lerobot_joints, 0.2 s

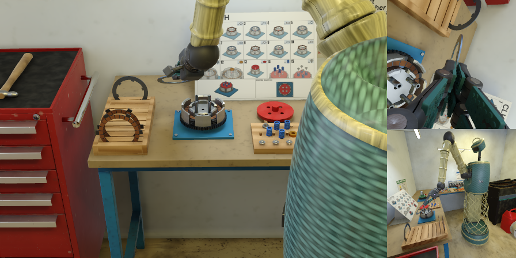R joints 142 20 -26 122 22 37 -86, 639 -656 190, 51 -61 -61, 26 -57 78, 2. Torso joints 725. Base. Camera 103 688 895, 30 -80 -53, -94 -34 -3
{"j1.pos": 142.4, "j2.pos": 20.2, "j3.pos": -26.3, "j4.pos": 122.4, "j5.pos": 21.7, "j6.pos": 37.0, "j7.pos": -86.0, "grip.pos": 1, "t1.pos": 724.9, "forward.pos": 0.0, "left.pos": 0.0, "turn_left.pos": 0.0}

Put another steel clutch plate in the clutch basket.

{"j1.pos": 137.6, "j2.pos": 19.2, "j3.pos": -25.3, "j4.pos": 126.8, "j5.pos": 21.8, "j6.pos": 52.2, "j7.pos": -83.7, "grip.pos": 0, "t1.pos": 725.7, "forward.pos": -0.1, "left.pos": 0.0, "turn_left.pos": 0.0}
